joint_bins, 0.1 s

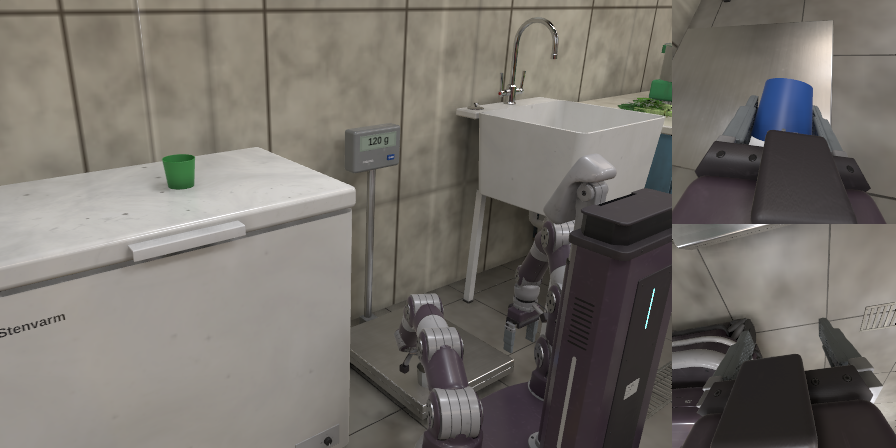R joints 35 -4 31 117 0 36 -35, 288 -346 308, -1 1 -100, 0 -100 -1, 94. L joints -30 64 12 69 100 35 -156, 525 -230 186, 19 -77 -61, -96 -1 -29, 71. Torso joints 25. Camera -623 989 1284, 76 -54 -36, -58 -82 0

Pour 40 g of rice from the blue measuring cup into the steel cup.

128 128 128 128 128 128 128 255 124 129 122 129 111 117 144 166 128
